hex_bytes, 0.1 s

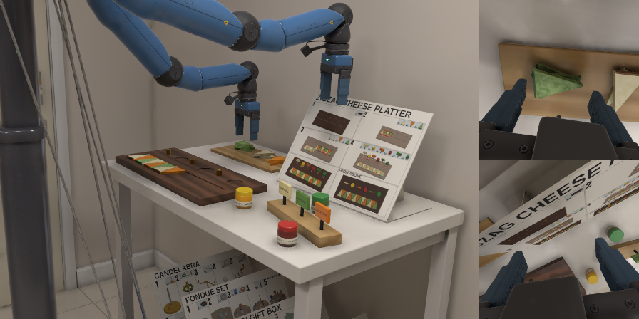R 271 248 1598, 0 100 0, 30 0 -95, 94. L 35 448 1992, 0 100 0, 52 0 -85, 85. Base. Camera 520, 1 26 96, 100 -2 0

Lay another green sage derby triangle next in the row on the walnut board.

8008008008008008000008028008538097F476F18B800800800
